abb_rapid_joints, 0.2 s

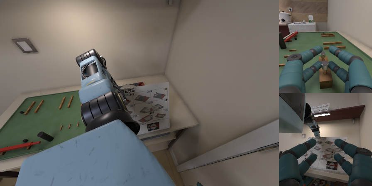R joints 54 52 -120 107 27 73 96, 244 -40 970, -7 86 50, 100 5 6, 36, tips 19 -26 131, 19 26 131, -19 26 131, -19 -27 131. L joints 10 98 -83 97 -111 101 83, -42 628 903, -93 37 -8, 37 93 0, 12, tips 19 14 131, 19 -14 131, -19 -14 129, -19 12 129. Torso joints 712. Base. Head 63 46. Camera 88 74 1414, 32 62 -72, 89 -45 0
T_ROB_R: MoveAbsJ [53.6,52.4,-119.9,106.9,27.2,73.2,96.1], vmax, fine, tool0;
T_ROB_R: g_MoveTo 36.3;
T_ROB_R: Set_thumb [18.7,-26.3,131.1];
T_ROB_R: Set_index [18.6,26.3,130.8];
T_ROB_R: Set_middle [-18.6,26.5,130.8];
T_ROB_R: Set_ring [-18.6,-27.1,130.8];
T_ROB_L: MoveAbsJ [9.9,98.1,-82.7,96.9,-111.1,100.7,82.6], vmax, fine, tool0;
T_ROB_L: g_MoveTo 11.7;
T_ROB_L: Set_thumb [18.7,14.2,130.9];
T_ROB_L: Set_index [18.6,-13.7,130.9];
T_ROB_L: Set_middle [-18.6,-14.1,128.7];
T_ROB_L: Set_ring [-18.6,12.3,128.7];
Set_torso [712.2];
Set_base [0.0,0.0,0.0];
Set_head [63.1,45.7];

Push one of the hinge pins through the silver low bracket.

T_ROB_R: g_MoveTo 36.7;
T_ROB_R: Set_thumb [18.7,-26.2,131.1];
T_ROB_R: Set_index [18.6,26.3,130.7];
T_ROB_R: Set_middle [-18.6,26.4,130.9];
T_ROB_R: Set_ring [-18.6,-27.2,130.8];
T_ROB_L: MoveAbsJ [10.2,102.2,-82.2,100.6,-110.6,101.3,82.0], vmax, fine, tool0;
T_ROB_L: g_MoveTo 11.8;
T_ROB_L: Set_thumb [18.7,14.1,131.0];
T_ROB_L: Set_index [18.6,-14.4,130.9];
T_ROB_L: Set_middle [-18.6,1.8,120.9];
T_ROB_L: Set_ring [-18.6,-3.1,120.9];
